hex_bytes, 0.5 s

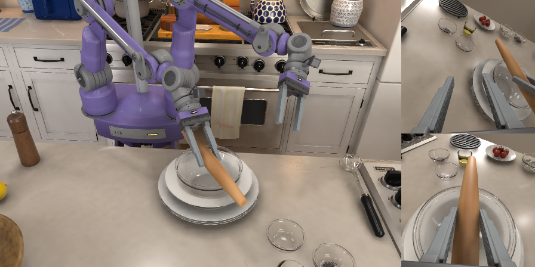R 25 542 685, 35 58 -73, -90 -1 -43, 36. L 237 484 770, -22 58 -79, -87 -48 -11, 48. Camera 661, 0 56 83, 100 -1 0

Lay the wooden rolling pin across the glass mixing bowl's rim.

7FC800808800800800594800800800800800800660
